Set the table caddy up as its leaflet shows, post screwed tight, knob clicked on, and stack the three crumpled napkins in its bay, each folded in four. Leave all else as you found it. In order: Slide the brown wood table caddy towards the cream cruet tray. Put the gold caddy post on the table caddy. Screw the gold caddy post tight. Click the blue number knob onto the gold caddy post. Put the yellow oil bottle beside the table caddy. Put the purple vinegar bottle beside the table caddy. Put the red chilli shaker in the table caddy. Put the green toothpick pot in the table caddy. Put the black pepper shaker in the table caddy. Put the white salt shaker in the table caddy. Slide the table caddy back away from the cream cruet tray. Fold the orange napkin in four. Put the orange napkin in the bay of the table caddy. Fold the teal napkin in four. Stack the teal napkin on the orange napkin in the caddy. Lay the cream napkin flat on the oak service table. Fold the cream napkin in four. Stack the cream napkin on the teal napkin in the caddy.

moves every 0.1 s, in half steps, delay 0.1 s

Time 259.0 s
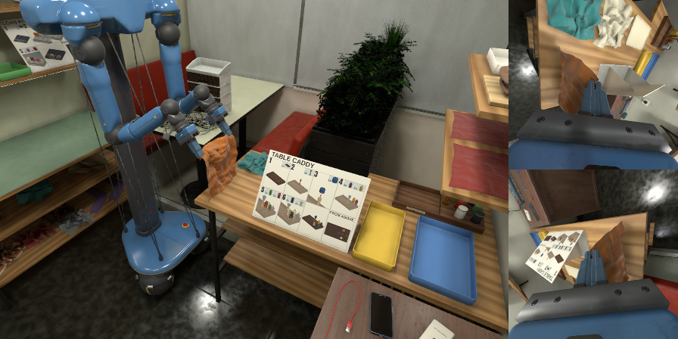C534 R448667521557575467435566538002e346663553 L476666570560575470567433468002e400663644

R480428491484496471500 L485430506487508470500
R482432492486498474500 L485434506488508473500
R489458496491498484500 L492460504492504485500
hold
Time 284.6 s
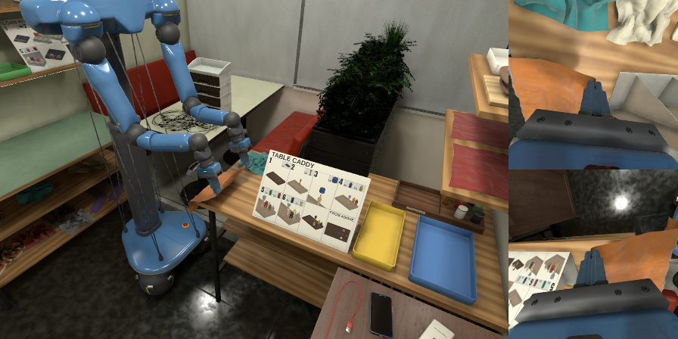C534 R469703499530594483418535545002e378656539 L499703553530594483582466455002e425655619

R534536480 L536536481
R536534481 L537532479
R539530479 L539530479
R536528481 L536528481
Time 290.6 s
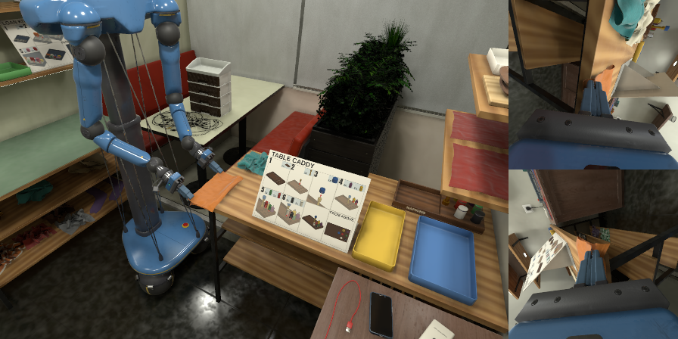C534 R435726518576550458456587524002e321660558 L464726572576550458544413476002e391661662

R500494500 L500492500
R497494503 L497494501
R492496504 L492496504
R485498508 L485498508
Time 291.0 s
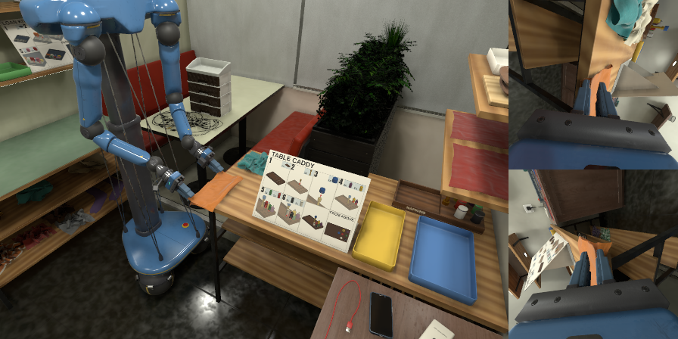C534 R435725518576550458456587524016e320659558 L464725572576550458544413477016e391661663

R479496512500500500504 L479496512500500500504
R473494516 L473494516
R469492517500500500514 L469492517500500500514
R466486518 L466486518
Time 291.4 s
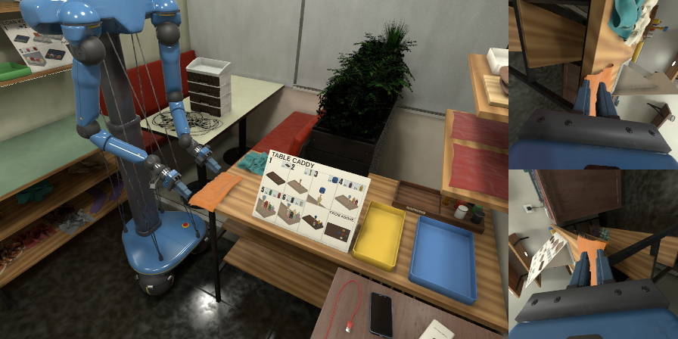C534 R429724521576550458456586524024e314658558 L459724575576550458544413476020e391660668

R468482519 L468482519
R482488511 L482488511
R495496503 L495496503
hold
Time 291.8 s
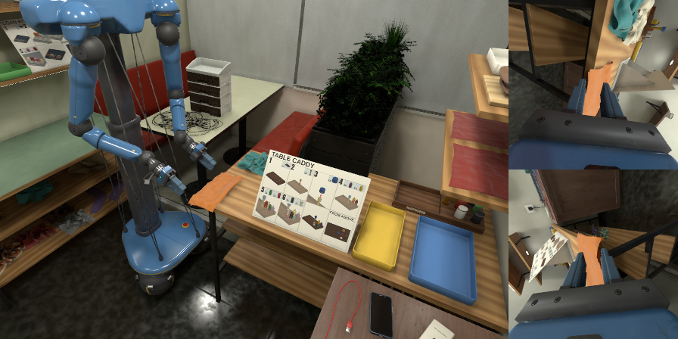C534 R424721524576550458456587524030e309656557 L454721578576550458544413477030e391659673

hold
hold
hold
R503494491509502503500 L497496495
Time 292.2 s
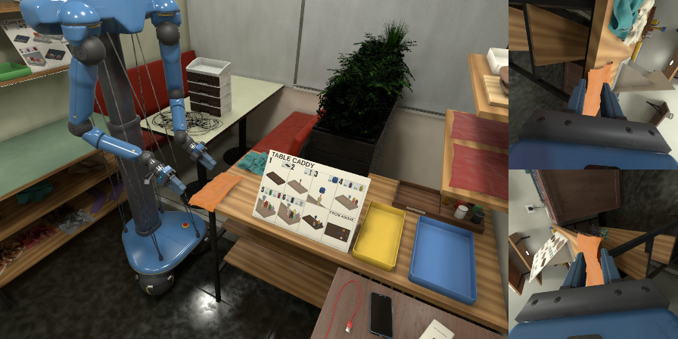C534 R424721524576550458456587524030e309656557 L454721578576550458544413476030e391659673

R508488482519506506500 L496492488
R515482480521508507500 L495490484
R518482479527508509500 L496490482
R521480475533508509500 L496488480
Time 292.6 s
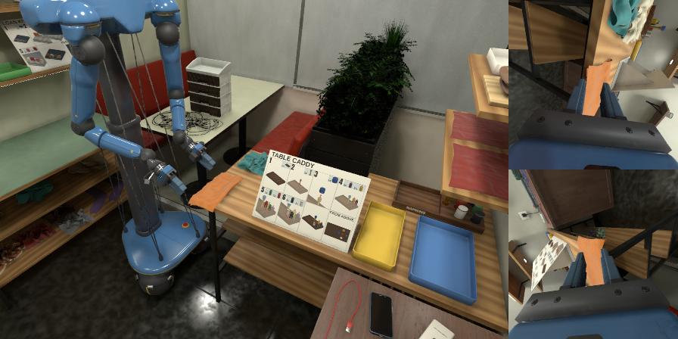C534 R426719521572557461454582535030e311656561 L453720576576550458544413476030e392659672

R521478475533508509500 L497486478
R522478478532508511500 L496486480
R521480482534508511500 L496486482502502501500
R521480482534508511516 L494486479502502501530
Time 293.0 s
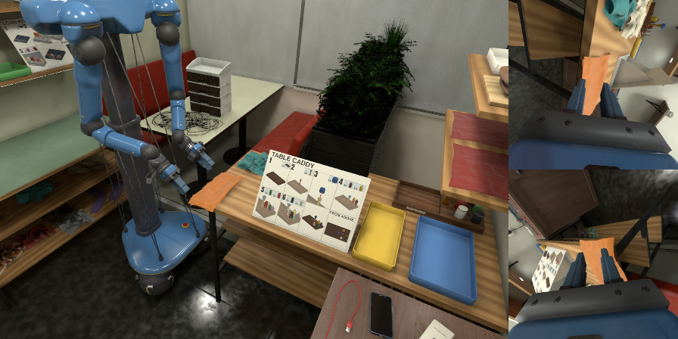C534 R431714516565571473452567557030e320659564 L452717571576550458544413477030e394660669

R520482484532510511500 L495486477
R520484486532510511500 L495488477
R519484487532508511500 L496488480
R520484492532510511500 L496486480
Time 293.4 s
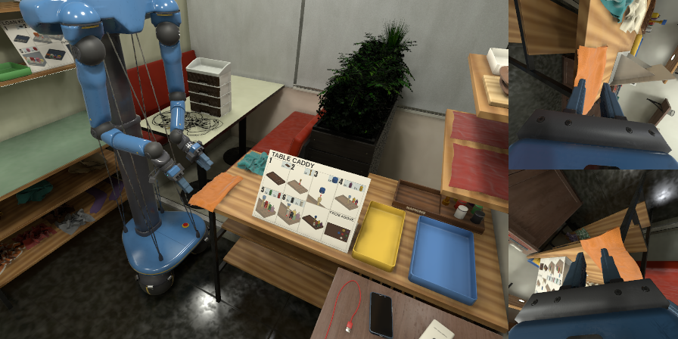C534 R436710512557582490452543576036e336662558 L451714566575550458544414475034e395661666

R519484494533512509500 L494486479499500502500
R518486496531516508500 L494486481
R520488496531518508500 L496486480
R522488497529518508500 L496486480
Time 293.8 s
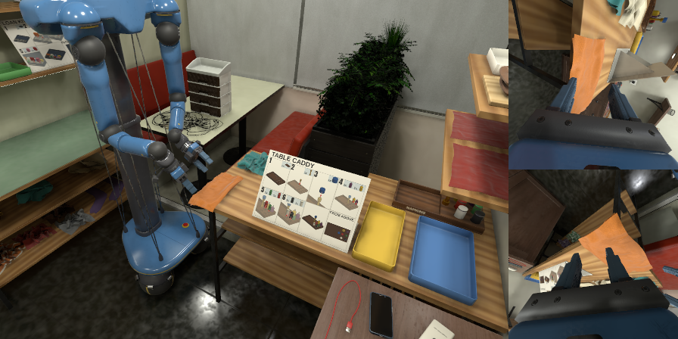C534 R440707511551586504457522587046e344663553 L450711562575551458545414476060e396661663

R522486499529518508500 L496488480
R522486499529520508500 L494486479
R522486497528520510500 L494486479
R523486499528518510500 L494486479
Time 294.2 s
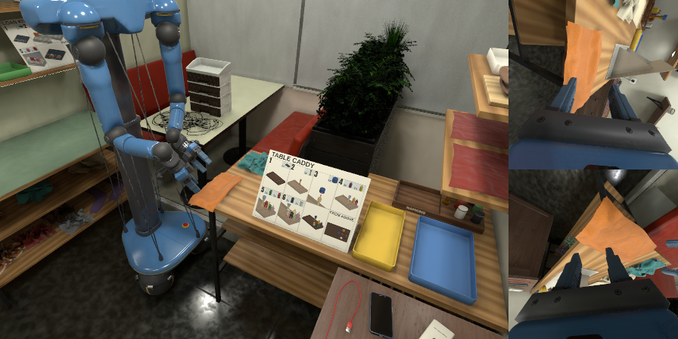C534 R445704510547586517472496596046e354662546 L449708557575551458545414476060e397662659

R523486499529520508500 L496486480502502501500
R523488499529520508500 L496486480
R523488499529518508500 L496486482
R525486500527518507500 L494486479
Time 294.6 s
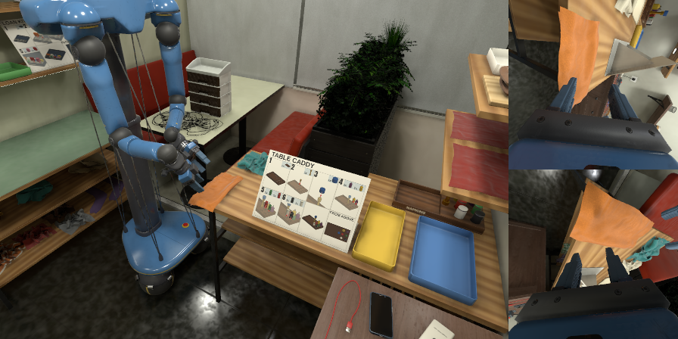C534 R450701510545585528485476596046e360661541 L448705553574551458545414474060e397662656

R525486502527520507500 L494486479
R525488502529520508500 L494488479499500502500
R527488503530520506500 L496486480
R527488503530520506500 L496486480
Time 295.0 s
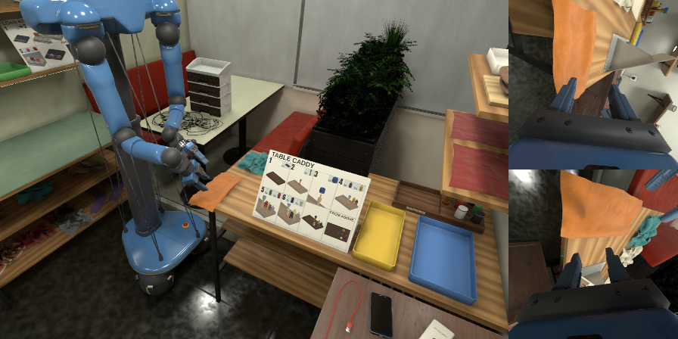C534 R455699510545580540501455589046e366659536 L447703548574552458545414475060e398663652

R527490503529520508500 L494486479
R528490503529518508500 L494486479
R528490505529518508500 L496486480
R528490505529520508500 L496488482
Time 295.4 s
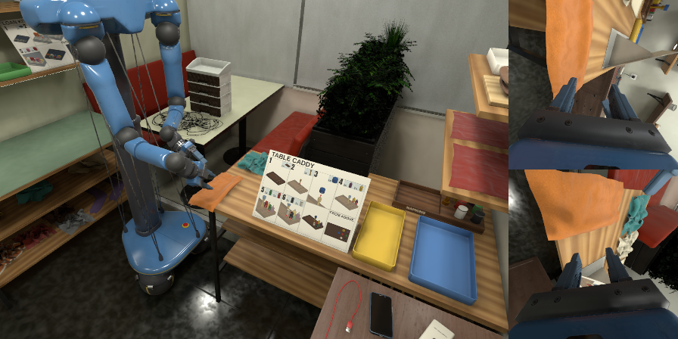C534 R461697511547572550517437575046e371656531 L446700543574552457545415475060e398663648

R528492505527520507500 L494486479
R529492508527520507500 L494486479
R529492508529520508500 L494486481
R527494507527518507500 L496488482502500501500
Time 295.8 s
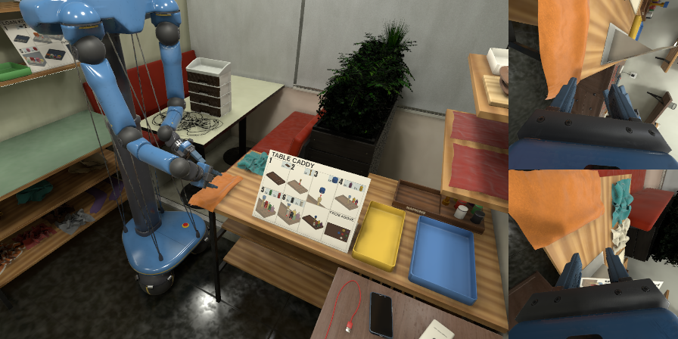C534 R468695512551564558531424556046e375654528 L445697539574552457545415475060e398663644

R518498504518510504500 L498494489
hold
L500498500
R497498501
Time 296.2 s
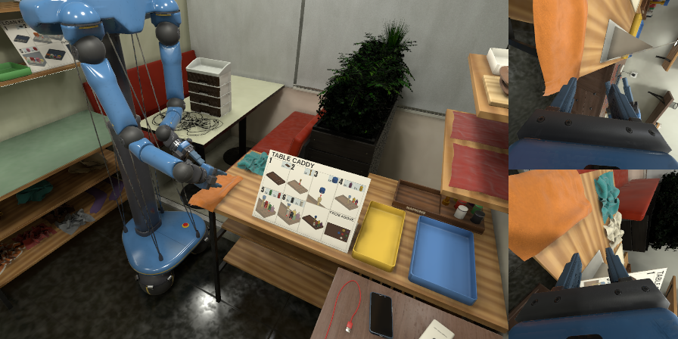C534 R472694513554557562538418542046e378652526 L444695536574553458546415474060e398663641

hold
hold
hold
B499497500
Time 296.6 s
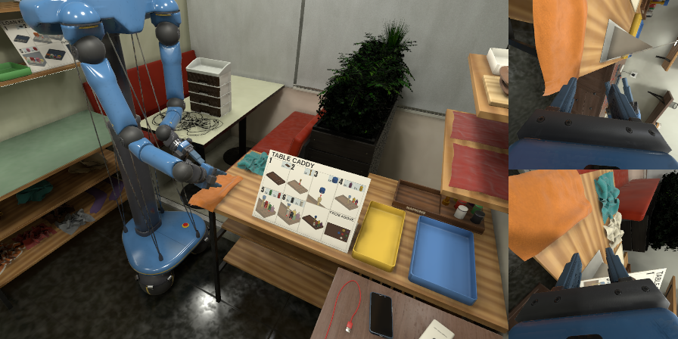C534 R472694513554557561538418543046e377653527 L444695536574552458546415474060e398663641

B496489501
B492479502
B489470503
B488465503
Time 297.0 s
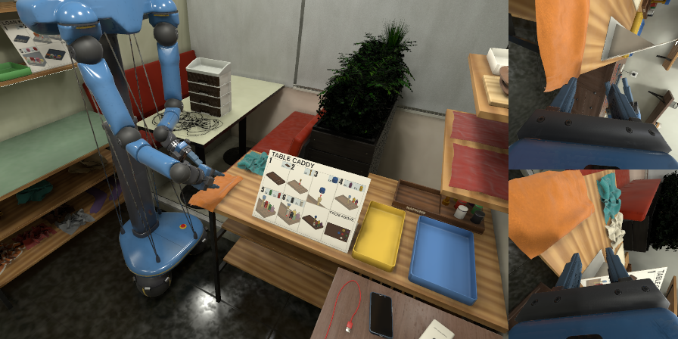C534 R468694510554558561538418543046e374653524 L441695533574553458546415474060e394663638

L492498493500500500500 B487464504
B488468503
B491475503
B496486502
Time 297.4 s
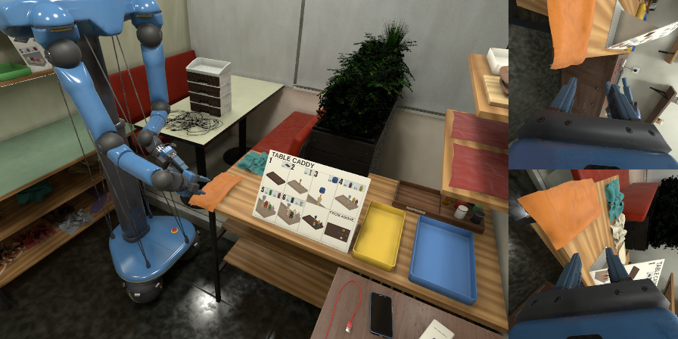C534 R455694499554557562537418543046e362653513 L427695522574553459546415475060e382663628

hold
hold
hold
hold
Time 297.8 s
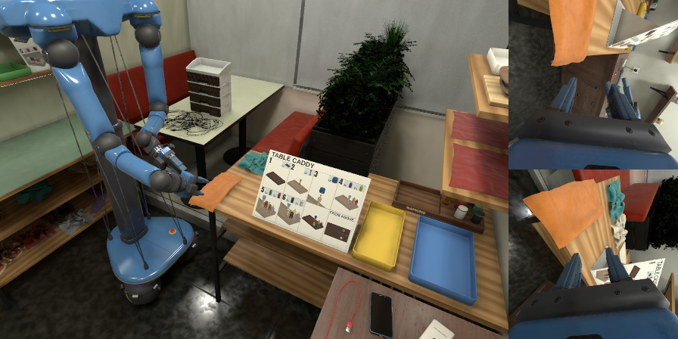C534 R455694499553557562538418543046e360653511 L427695522574553459547415475060e379663625

hold
hold
hold
hold
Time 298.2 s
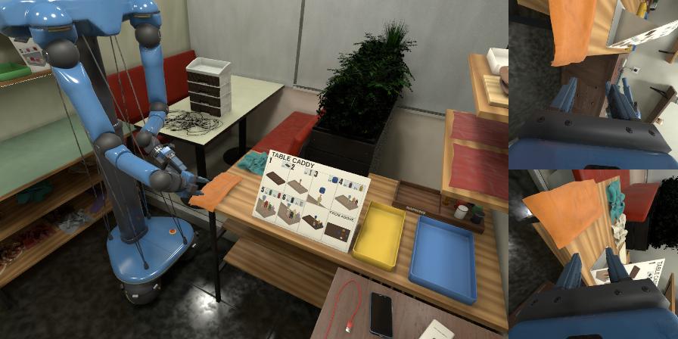C534 R454694499553557562537418543046e360653511 L427695521574553459546415475060e379663625

hold
hold
hold
hold
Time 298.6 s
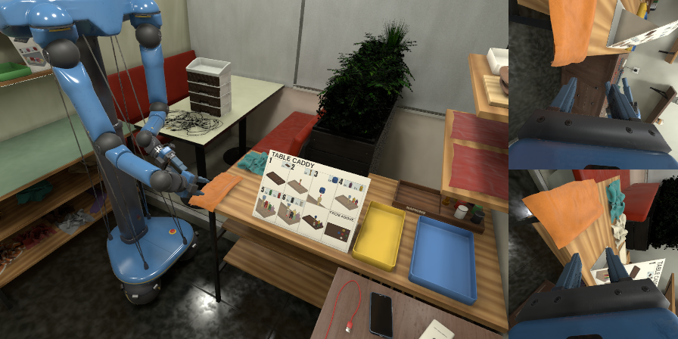C534 R455694499553557562538418543046e360653511 L427695522574553459547415475060e379663625

hold
hold
hold
hold
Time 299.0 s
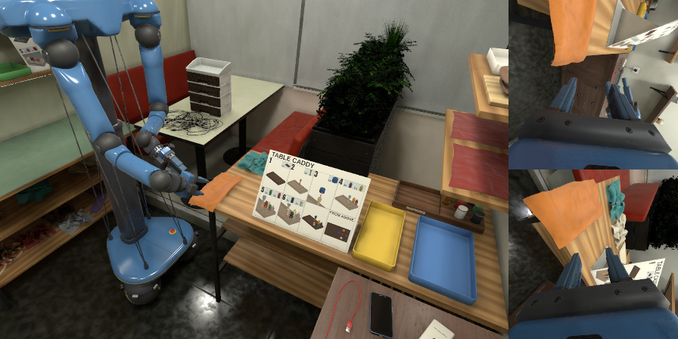C534 R454694499553557562537418543046e360653511 L427695521574553459546415475060e379663625

R500502500 L500502500
R500510500e500510500 L500510500e500510500
R500524500e500526500 L500524500e500526500
R500538500e500538500 L500538500e500538500
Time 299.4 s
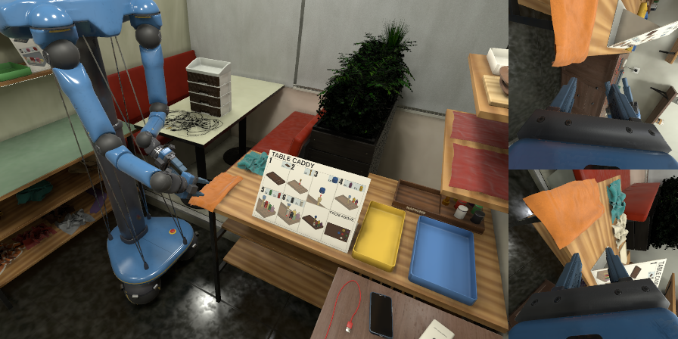C534 R455696499553557562537418543046e360653511 L427697522574553459546415475060e379664625

R500546500e500542500 L500546500e500542500
R500548500e500542500 L500548500e500542500
R500546500e500540500 L500546500e500542500
R500542500e500540500 L500542500e500540500
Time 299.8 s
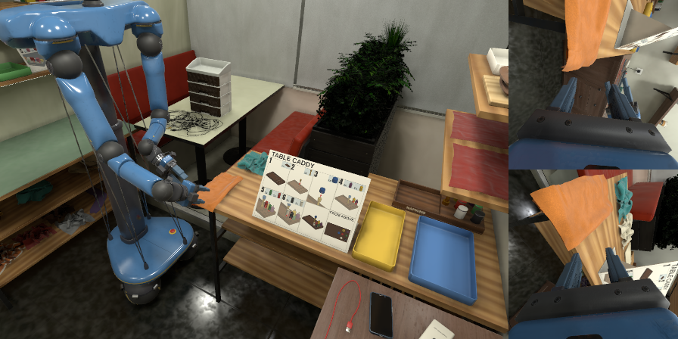C534 R455708499553557562537418543046e360664511 L427709521574553459546415475060e379675625

R500538500e500540500 L499538502e500540500
R500540500e500540500 L499540502e500540500
R500538500e500540500 L500538500e500540500
R500538500e500540500 L500538500e500540500
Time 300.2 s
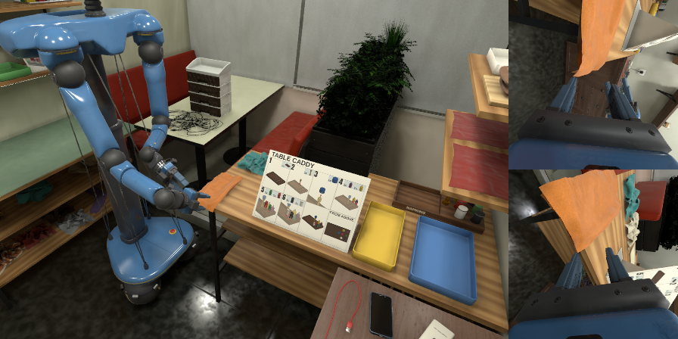C534 R455716499553557562537418543046e360671511 L427717522574553459546415475060e379681625

R500538500e499540502 L500538500e500540500
R499536502e499542502 L500536500e500540500
R499528502e497542501 L500528500e500540500
R498514499e497528501 L498514499e500526500
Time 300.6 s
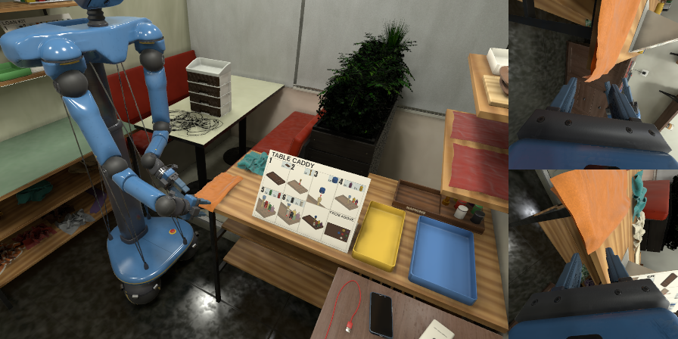C534 R455724499553557562538418543046e360680511 L427725521574553459546415475060e379690625

hold
R500500500
L499502502
hold
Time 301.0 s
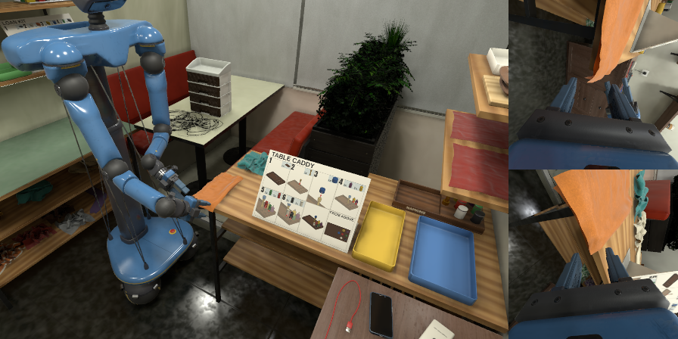C534 R454725499553557562537418543046e360684511 L427726521574553459546415475060e379694625

L502500501500500500510
R500506500 L503510499499500497500
R499516502 L503528499497500495500
R499522502 L508534496496500492500
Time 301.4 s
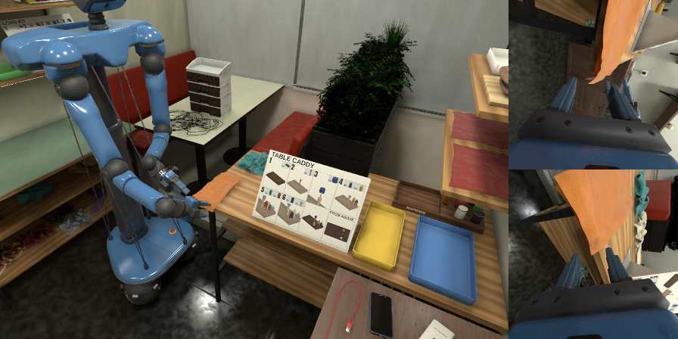C534 R455726499553557562538418543046e360683511 L427728521575551459545414476064e379694625

R501524503 L516528491495500490500
R504520506 L526518486495500490500
R508514513 L534510482496500492500
R511506518 L536502481497500495500
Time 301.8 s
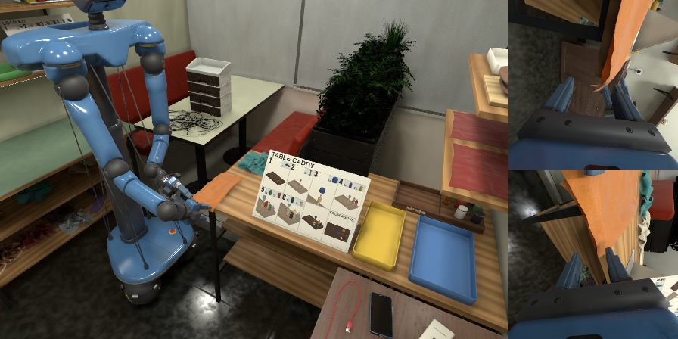C534 R455731500553557562537418543046e361683511 L432733519579545457539411478070e379693623

R513502519 L538498481497500497500
R512500521 L536498481
R512496521 L537496479
R508496513 L526496486
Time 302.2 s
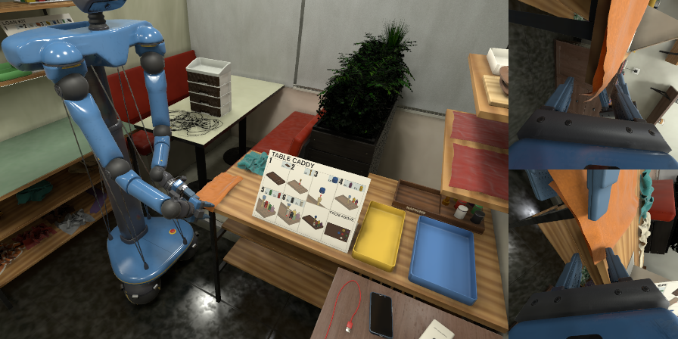C534 R458731505553557562538418543046e362683512 L440733514579542456537409480070e381693618

R504498506
hold
L499500502
hold
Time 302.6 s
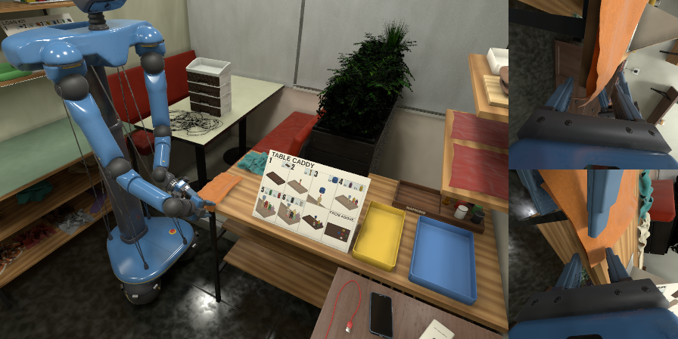C534 R459731506553557562537418543046e362683513 L443732513579542456537409480070e382693616

L496496501
L488492498
L484486499
L485482499
